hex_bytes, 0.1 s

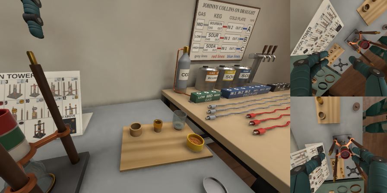R -198 -46 175, 1 100 2, 18 1 -98, 68, tips 0 -43 145, 12 42 147, -12 42 147. L -402 -128 255, -1 100 0, 78 1 -62, 51, tips 0 35 146, 12 -34 147, -12 -33 147. Base. Head -15 23. Camera 1072, 0 39 92, 100 0 0

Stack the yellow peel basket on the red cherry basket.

9297CC8988007FC86A75E80080080080080080080080080080080080080080080096C800800800800800800800800800800800800800800
